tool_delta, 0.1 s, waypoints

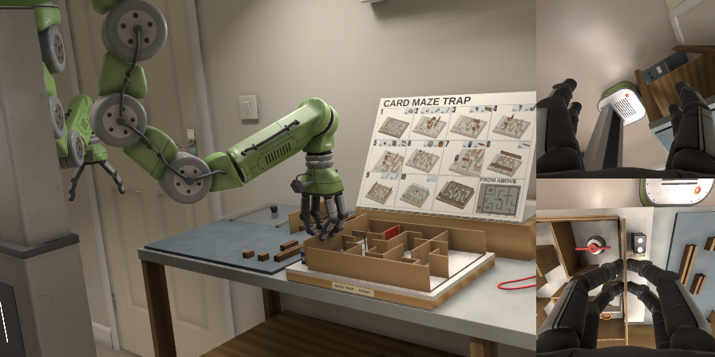R 87 375 1312, -1 100 1, -74 -2 67, 0, tips 18 -7 145, 18 6 146, -18 6 146, -18 -7 146. L -556 325 1834, 0 100 0, 97 0 23, 126, tips 18 74 147, 18 -74 147, -18 -74 147, -18 74 147. Base. Camera 462, -2 18 98, 99 10 0

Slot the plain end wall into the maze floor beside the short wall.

R500495501501500501500t500528481i500461470m500459468r500540469 L500500500 B501500500
